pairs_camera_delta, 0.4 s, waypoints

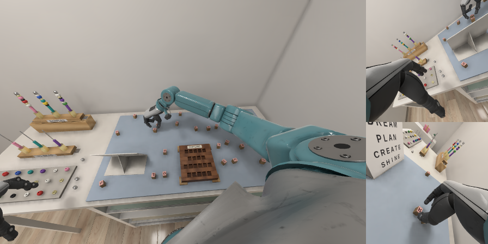R -158 22 679, 0 70 71, -99 -9 9, 15, tips 15 26 124, 15 68 125, 6 44 74. L -421 224 328, 0 71 70, 40 65 -65, 96, tips 15 12 123, 21 -106 124, 4 -106 125. Base. Head -35 45. Camera 551, 0 -71 -71

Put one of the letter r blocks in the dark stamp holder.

R: position x=+0 y=+16 z=+14 grip=+1 thumb thumb_x=+0 thumb_y=-1 thumb_z=+0 index index_x=-1 index_y=+1 index_z=+0 middle middle_x=+0 middle_y=+0 middle_z=+1 | L: position x=+0 y=+0 z=+0 | head pan=+0.1 tilt=+0.0
